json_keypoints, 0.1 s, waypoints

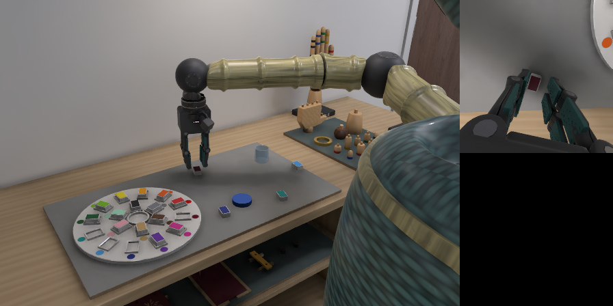R 777 28 56, 0 1 -100, 24 97 1, 32. Camera -166 452 578, 78 -44 -44, -49 -87 0
{"arm": {"points": [776.3, 26.9, 176.3, 770.5, 2.7, 56.1, 782.8, 53.0, 56.5]}}

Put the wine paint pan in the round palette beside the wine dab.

{"arm": {"points": [777.9, 22.9, 172.5, 771.7, -1.8, 52.4, 784.4, 48.4, 52.6]}}
